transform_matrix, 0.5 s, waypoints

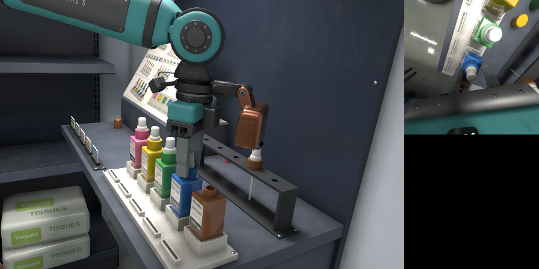R 727 -172 932, 0 0 -100, 49 87 0, 46. Camera 650 -708 1165, 17 94 -31, 99 -15 9
matrix: -0.869 0.495 -0.002 0.727 0.495 0.869 0.004 -0.172 0.003 0.003 -1.000 0.932; gripper: 0.046

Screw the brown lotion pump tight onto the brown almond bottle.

matrix: -0.999 0.052 -0.001 0.733 0.052 0.999 0.005 -0.163 0.002 0.005 -1.000 1.006
